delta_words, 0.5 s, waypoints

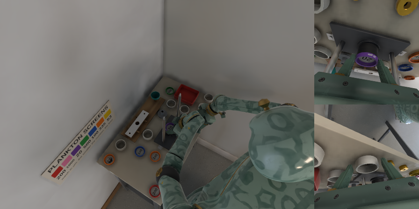R 212 1030 552, -52 85 -10, 19 0 -98, 74. L 66 988 499, -46 85 26, -51 -1 -86, 56. Base. Camera 1051, -1 83 55, 100 1 0

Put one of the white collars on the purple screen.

R right 0 close 22 L right 0 open 16 B500500500
